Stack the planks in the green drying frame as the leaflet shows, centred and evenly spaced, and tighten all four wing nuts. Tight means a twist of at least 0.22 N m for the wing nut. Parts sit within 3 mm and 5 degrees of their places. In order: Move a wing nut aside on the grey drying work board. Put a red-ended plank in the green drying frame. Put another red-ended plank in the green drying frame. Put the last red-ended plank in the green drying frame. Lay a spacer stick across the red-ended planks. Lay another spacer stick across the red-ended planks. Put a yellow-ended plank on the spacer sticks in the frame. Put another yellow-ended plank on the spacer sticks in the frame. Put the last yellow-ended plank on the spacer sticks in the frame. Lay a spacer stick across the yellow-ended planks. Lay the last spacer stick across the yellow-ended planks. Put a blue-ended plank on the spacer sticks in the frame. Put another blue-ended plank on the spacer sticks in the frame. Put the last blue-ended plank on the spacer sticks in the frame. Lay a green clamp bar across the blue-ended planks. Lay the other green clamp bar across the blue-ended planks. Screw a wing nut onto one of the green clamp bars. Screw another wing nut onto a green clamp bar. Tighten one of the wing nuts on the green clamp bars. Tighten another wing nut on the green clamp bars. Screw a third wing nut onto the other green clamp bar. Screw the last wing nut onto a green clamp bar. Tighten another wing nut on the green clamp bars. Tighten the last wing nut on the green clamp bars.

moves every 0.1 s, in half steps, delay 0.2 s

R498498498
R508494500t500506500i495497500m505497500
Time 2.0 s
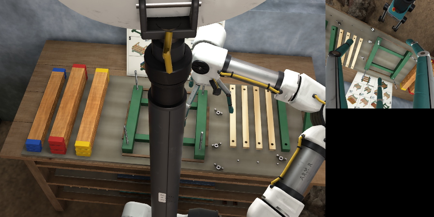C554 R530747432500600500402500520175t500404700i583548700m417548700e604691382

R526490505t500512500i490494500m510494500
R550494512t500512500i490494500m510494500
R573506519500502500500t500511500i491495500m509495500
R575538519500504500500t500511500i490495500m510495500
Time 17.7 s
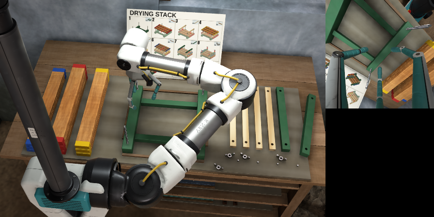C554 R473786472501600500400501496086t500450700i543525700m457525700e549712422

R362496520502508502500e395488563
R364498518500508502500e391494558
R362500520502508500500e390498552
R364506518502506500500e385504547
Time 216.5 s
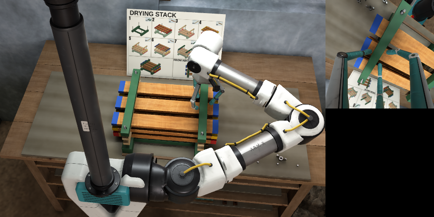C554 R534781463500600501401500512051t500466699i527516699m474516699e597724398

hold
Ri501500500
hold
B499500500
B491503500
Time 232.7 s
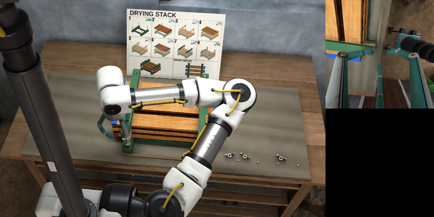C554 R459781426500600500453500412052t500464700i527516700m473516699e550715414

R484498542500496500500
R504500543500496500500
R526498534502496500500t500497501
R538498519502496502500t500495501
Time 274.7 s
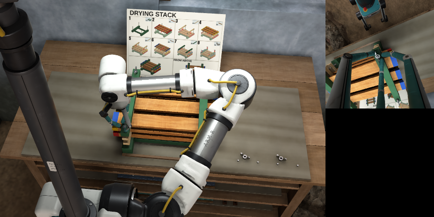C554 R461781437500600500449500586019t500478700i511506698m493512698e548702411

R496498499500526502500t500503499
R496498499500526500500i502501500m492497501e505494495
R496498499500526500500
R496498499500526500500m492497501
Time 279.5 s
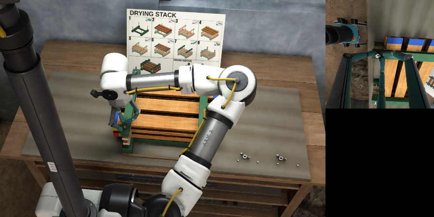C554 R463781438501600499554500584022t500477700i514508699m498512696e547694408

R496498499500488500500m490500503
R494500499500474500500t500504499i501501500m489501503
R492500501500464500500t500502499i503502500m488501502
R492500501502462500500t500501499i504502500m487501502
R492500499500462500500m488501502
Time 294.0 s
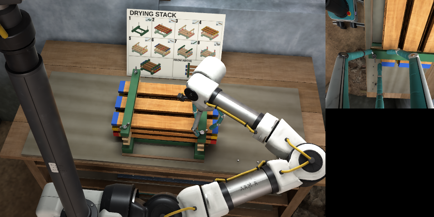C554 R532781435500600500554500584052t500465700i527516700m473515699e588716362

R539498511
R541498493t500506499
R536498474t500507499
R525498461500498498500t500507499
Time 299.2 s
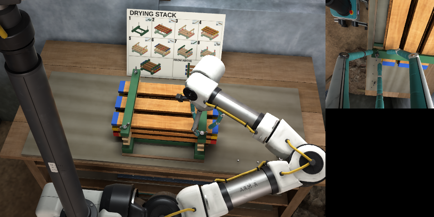C554 R531777432500600500549500587049t500469700i527516700m473515699e588716361

hold
R517494496500496500500t500502500i498498500m503499500
R537492493500490500500t500508500i496497500m504498500
R562490492500466500500t500510500i496497500m504498500
R576492490500440500500t500504500i495498500m504497500
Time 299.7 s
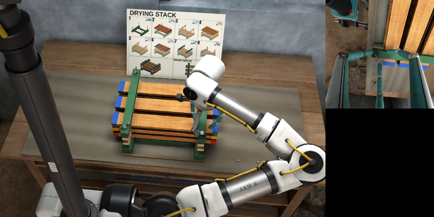C554 R532777432500600500548500588049t500469699i527516700m473515699e588716360

R586494489500420500500t500503500i495498500m504497500
R595496486500408498500t500499500i499500500m501500500
R599496487500404498500t500505499i495497498m505498498
R599496487500402498500t500501500i499499500m502499500
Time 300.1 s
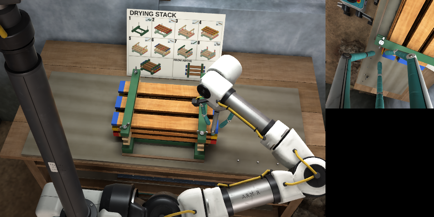C554 R545776430499600500520500598035t500477699i521512700m479512699e591721353

R601496487500402498500t500502500i496497499m504497499
R599498487500402498500t500505499i492495498m508495498
R599500487500402498500t500499501i501500501m499500501
R599502487500402498500
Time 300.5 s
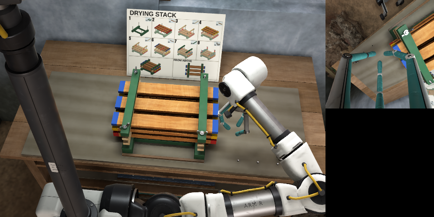C554 R563776428499600500462500593028t500479699i518510699m482510699e592726344

R598508489500402498500m495503502
R596514489500402498500t500499500
R594526488500402498500
R590536488500400498500
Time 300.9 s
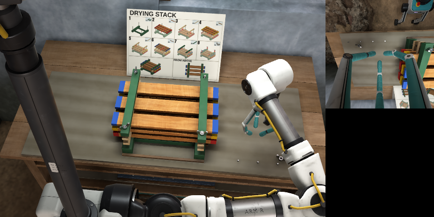C554 R581777426499600500416499555029t500479700i518510700m482510700e593729339

R584550487500402498500
R574560490500402498500
R562572490502402498500
R551580493502402498500
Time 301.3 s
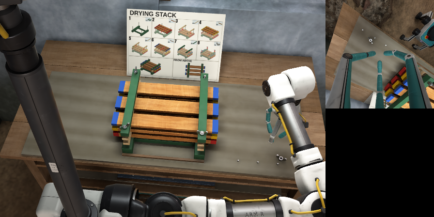C554 R598783425499600499400499498029t500479700i518510700m482510700e593731335

R537586493502404498500
R527586495500408498500
R515580496500422498500
R506568497502438498500
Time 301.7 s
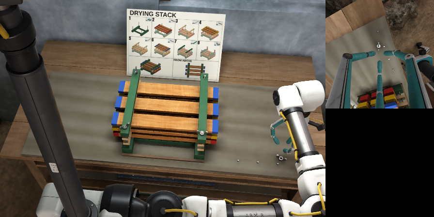C554 R608797423499600499418499442029t500479700i518510700m482510700e593733333

R500554498502462500500
R498538498
R498520498
hold
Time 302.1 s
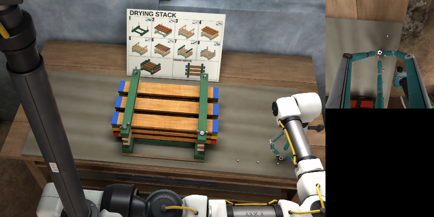C554 R610811423500600499448499415029t500479700i518510700m482510700e593734332

hold
hold
hold
hold
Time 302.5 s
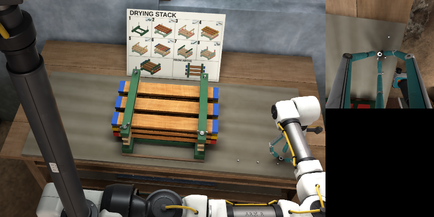C554 R610814423500600500450500414029t500479700i518510700m482510700e593734332

hold
R498512500
R498526498
R498532498
R498526498
hold
R496504497
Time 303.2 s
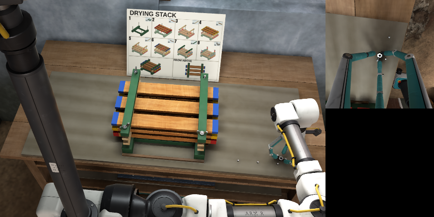C554 R611818423500600499450499414029t500479700i518510700m482510700e593735333

hold
hold
hold
Rt500505500i495497500m505497500
hold
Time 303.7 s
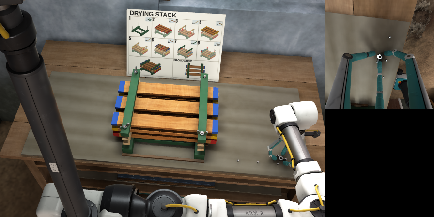C554 R610820423500600500450500414029t500479700i518510700m482510700e593735333

Rt500505500i495497500
Rt500505500i495497500m505497500
Rt500505500i495497500
Rt500505500i495497500m505497500
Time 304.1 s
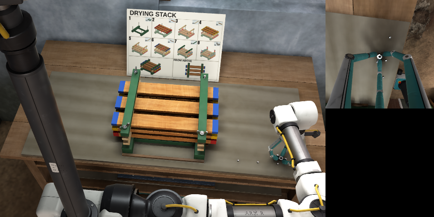C554 R610820423500600500450500414018t500484700i513507700m486508700e593735333

Rt500500499i499500500m505497500
Ri499500499m506497499
Rt500505499i494496498m505497498
Rt500511497i488493495m508495496
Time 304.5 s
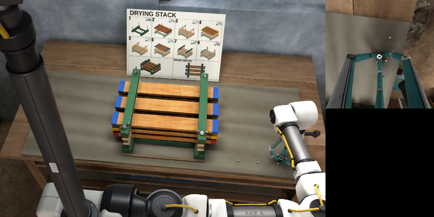C554 R610820423500600500450500414013t500485700i511506701m490506701e593735333

Rt500511497i486492495m508495496
Rm509495496
Ri488491495
Ri488490495
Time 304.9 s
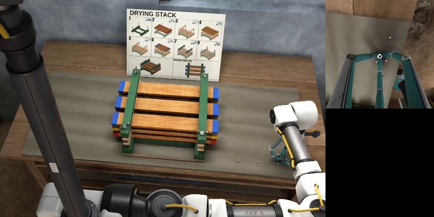C554 R610820423500600500450500414010t500488699i511507700m491505700e593735333

Rt500508498
hold
hold
R498484500
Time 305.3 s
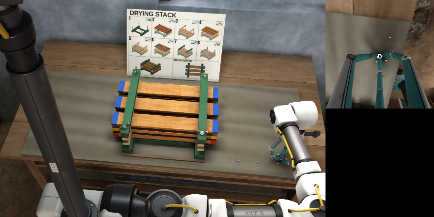C554 R610820423500600500450500414010t500487699i511507700m491505700e593735333

R498466500
R496438499
R494418501
R487396508t500510497i488490495
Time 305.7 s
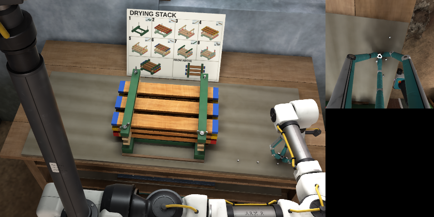C554 R610816423500600500450500414010t500487700i511506700m491505699e593735333

R480382515m510496496
R468378528i487489494
R459382537m510495496
R449392550
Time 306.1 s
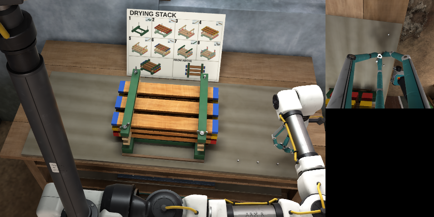C554 R608799425500600500450500414010t500488700i511506700m492505699e593733333

R440402561t500511496
R428416569i486489494
R421432576m510494496
R414448583i485489494m511494496
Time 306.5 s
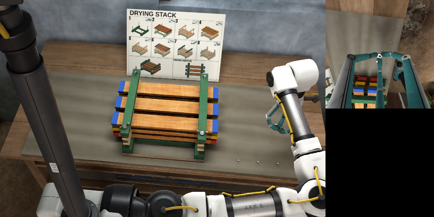C554 R600780435500600500450500414010t500488699i511506700m492505699e593730343

R412460587
R410472589i485489493
R408482589t501511496i484488493
R407490591m511493495e464462588
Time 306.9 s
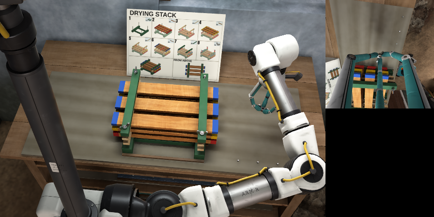C554 R585772450500600499450500414010t500488699i511506700m492506699e590726359

R407494591t501512496
R409494591
R407498591
R407500591
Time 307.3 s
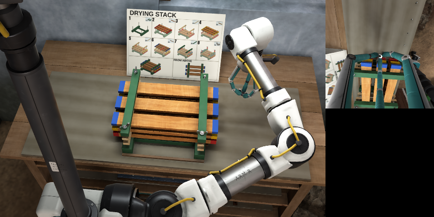C554 R569770466500600499450499414010t500488699i511506700m492505699e583720376

R410500589e436488590
R414498583
R421498576
R433498564t501511496i483488492m510494496
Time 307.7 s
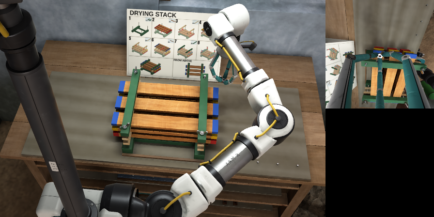C554 R553771483500600499450499414010t500488699i511506700m492505699e573718393

R445500549
R461502535
R473502525
R484500512
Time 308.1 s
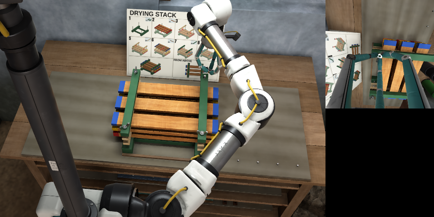C554 R542771494500600499450499414010t500488699i511506700m492505699e562716405

hold
hold
hold
hold
hold
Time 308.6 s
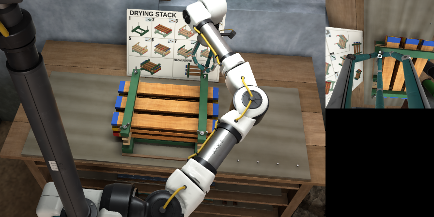C554 R539771497500600500450500414010t500488699i511506700m492505699e558716408

hold
hold
hold
R498496498
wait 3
R496508497498500498500e491496507
R494520497497500496500
R492530497495500495500
R495536495t501511496i484487492m510495496
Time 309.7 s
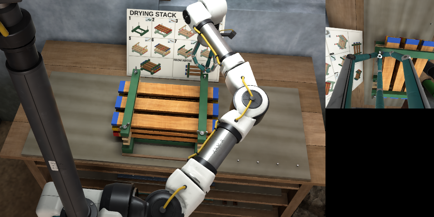C554 R540772497500600499450499414010t500488699i511506700m492505699e558716408

R496530497498500498500
R498520498
R497512496
R496510497
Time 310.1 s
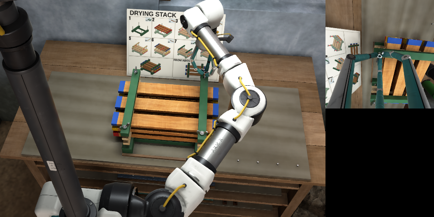C554 R539778496502600497450498414010t500488699i511506700m492505699e557718409

R498510498
R498508498
R498506498
R496506497
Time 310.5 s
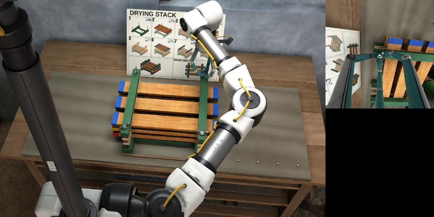C554 R539781496502600497450499414010t500488699i511506700m492505699e558719409

hold
hold
hold
hold
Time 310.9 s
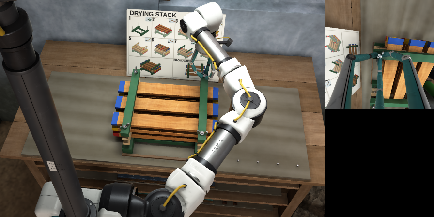C554 R539782496502600497450499414010t500487699i511505700m492505699e558720409

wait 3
R499496496t500506498i491493496m505498498
R497496494502500500500t500499500i500500501m500500501
R497494492502500502500i501500500m499500500
R497492490502500502500t500499500i502501500m499501500
R497492490502500502500t500499499m498502499
R495492489t500499500i503502500m498502500
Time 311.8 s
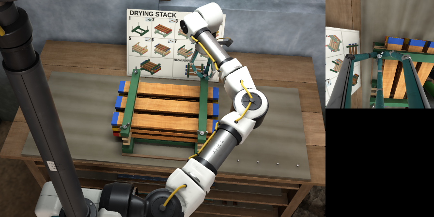C554 R539782496502600498450499414014t500484700i512506700m491505700e559720408

R495492489502500500500t500494499i507505499m491505500
R496492487502500502500t500487499i511507499m487507500
R505494478t500483499i512508500m486508500
R514496468502500500500t500490500i508505500
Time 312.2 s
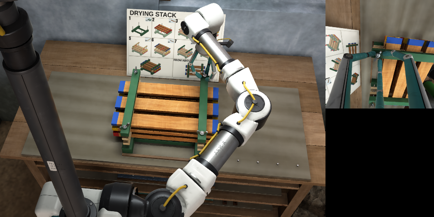C554 R539781495501600499450499414026t500478699i517509700m485509699e561720407

R509498459t500499500
R498498455500498500500t500504501m498501500
R477496461m499500500
R463498471e507498493
